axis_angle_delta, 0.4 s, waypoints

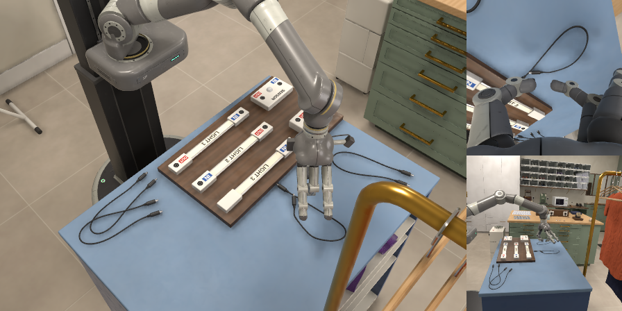R 775 19 964, 9 -14 -99, 72 -67 16, 25, tips 0 -27 158, 30 125 157, 0 21 160, -30 121 160. Base. Camera 1172 -620 1988, -46 43 -77, 72 70 -3

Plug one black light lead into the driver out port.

position: -4.7 -0.2 -1.4; rotation: -0.20 0.47 -0.86 27.9; gripper: 1.7; thumb: 0.0 0.1 -0.1; index: 0.0 -0.1 0.0; middle: 0.0 -0.2 -0.1; ring: 0.0 0.4 -0.3
base: 0.0 0.0 0.0
